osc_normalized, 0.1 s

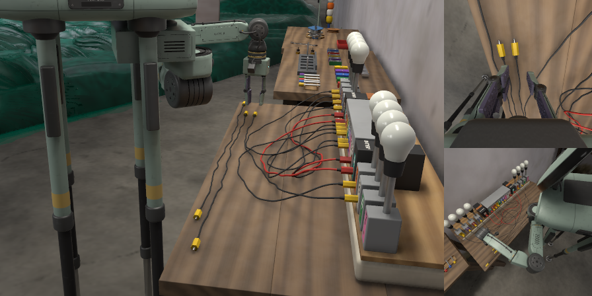R 523 277 78, 0 0 -100, 85 -53 0, 34. Base. Camera -55 -1389 588, 25 90 -37, 97 -26 2

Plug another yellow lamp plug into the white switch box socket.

[0.006, 0.026, -0.051, -0.003, 0.003, 0.047, 0.43, 0.000, 0.000, 0.000]
